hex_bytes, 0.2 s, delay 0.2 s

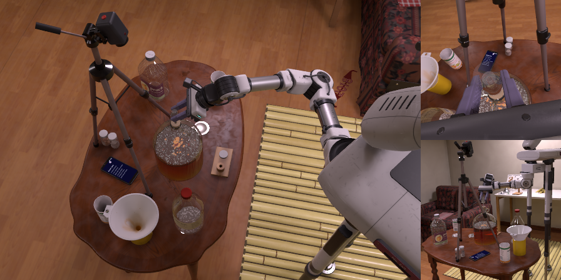R -117 1287 861, -77 64 -2, -3 -1 100, 31. Base. Camera 1639, 0 86 51, 100 0 0

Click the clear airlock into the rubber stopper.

7F77FC803800800800FF5800800800
